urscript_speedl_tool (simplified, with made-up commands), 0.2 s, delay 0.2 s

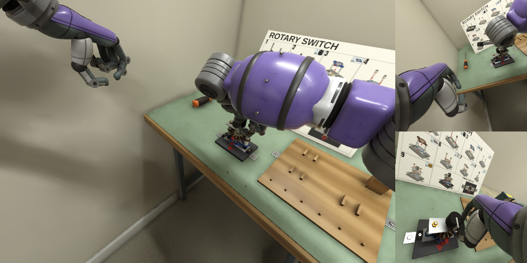R 148 329 352, 5 100 2, 98 -5 18, 0, tips 18 37 106, 19 58 108, 7 45 63, -10 42 56. L -179 159 326, 0 100 0, -49 0 -87, 7, tips 18 -31 107, 18 -63 108, 6 -43 74, -10 -40 66. Base. Head 25 42. Camera 394, 0 67 74, 100 0 0

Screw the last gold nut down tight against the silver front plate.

right: speedl(in_tool([0.000, 0.000, 0.000, 0.00, 0.00, 0.00]), a=5)
right: rq_move(233)
right: set_thumb([0.000, -0.012, 0.001])
right: set_index([-0.005, 0.022, -0.001])
right: set_middle([0.000, -0.005, 0.025])
right: set_ring([0.000, -0.007, 0.025])
left: speedl(in_tool([0.000, 0.000, 0.000, 0.00, 0.00, 0.00]), a=5)
left: rq_move(237)
left: set_thumb([0.000, 0.000, 0.000])
left: set_index([0.000, 0.000, 0.000])
left: set_middle([0.000, 0.000, 0.000])
left: set_ring([0.000, 0.000, 0.000])
set_base([0.000, 0.000, 0.00])
set_head([0.00, 0.00])
